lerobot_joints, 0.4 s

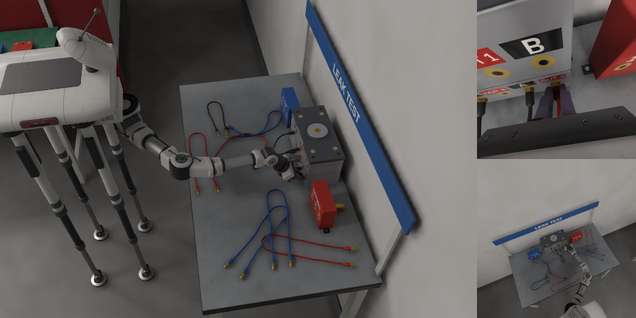R joints 59 90 -96 67 -96 44 13, 963 -279 52, 67 -1 -75, -1 -100 1, 14. Torso joints 631. Base. Camera 518 -1439 1621, 9 64 -76, 99 -16 -2
{"j1.pos": 59.3, "j2.pos": 90.3, "j3.pos": -95.7, "j4.pos": 67.5, "j5.pos": -96.2, "j6.pos": 43.8, "j7.pos": 12.5, "grip.pos": 13, "t1.pos": 631.4, "forward.pos": 0.0, "left.pos": 0.0, "turn_left.pos": 0.0}

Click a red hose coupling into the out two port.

{"j1.pos": 59.4, "j2.pos": 90.3, "j3.pos": -95.8, "j4.pos": 67.6, "j5.pos": -96.2, "j6.pos": 43.8, "j7.pos": 12.6, "grip.pos": 26, "t1.pos": 631.4, "forward.pos": 0.0, "left.pos": 0.0, "turn_left.pos": 0.0}
